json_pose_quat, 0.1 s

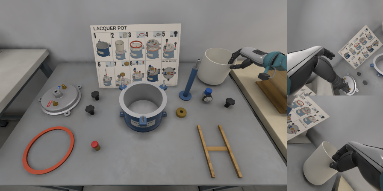R 677 -411 901, 42 15 -90, 84 30 44, 0, tips 15 39 124, 22 52 125, 5 54 125. L 501 218 1262, 0 0 -100, -100 0 0, 96, tips 15 12 123, 21 -106 124, 4 -106 125. Base. Head 0 50. Camera 179 0 1277, 64 0 -77, 0 -100 0
{"right": {"position": [0.677, -0.411, 0.901], "rotation": [0.130, 0.560, 0.797, 0.186], "gripper": 0.000, "thumb": [0.015, 0.039, 0.124], "index": [0.022, 0.052, 0.125], "middle": [0.005, 0.054, 0.125]}, "left": {"position": [0.501, 0.218, 1.262], "rotation": [0.001, 0.707, -0.707, 0.000], "gripper": 0.096, "thumb": [0.015, 0.012, 0.123], "index": [0.021, -0.106, 0.124], "middle": [0.004, -0.106, 0.125]}, "base": [0.000, 0.000, 0.000], "head": [-0.002, 0.874]}

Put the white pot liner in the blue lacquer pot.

{"right": {"position": [0.677, -0.411, 0.929], "rotation": [0.130, 0.560, 0.796, 0.188], "thumb": [0.017, 0.059, 0.116], "index": [0.020, 0.039, 0.120], "middle": [0.005, 0.048, 0.122]}}
